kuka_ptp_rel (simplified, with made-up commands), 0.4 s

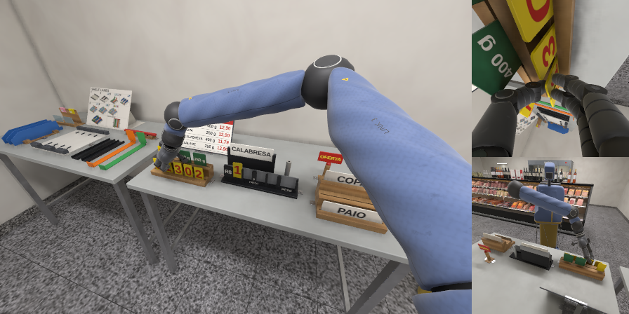R joints 107 0 -108 89 -46 -13 22, 853 355 933, 48 42 -77, -85 45 -28, 3, tips 0 -14 177, 15 11 178, -15 11 178. Torso joints 576. Base. Head 2 32. Camera 147 2 1414, 85 3 -53, 4 -100 0

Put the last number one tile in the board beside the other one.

PTP_REL {A1 1.10, A2 0.26, A3 1.07, A4 0.19, A5 -1.17, A6 0.95, A7 0.37}
GRIP(0.3)
SET_thumb({thumb_x 0.0, thumb_y 4.4, thumb_z -2.1})
SET_index({index_x 0.0, index_y -4.1, index_z -2.0})
SET_middle({middle_x 0.0, middle_y -5.1, middle_z -2.1})
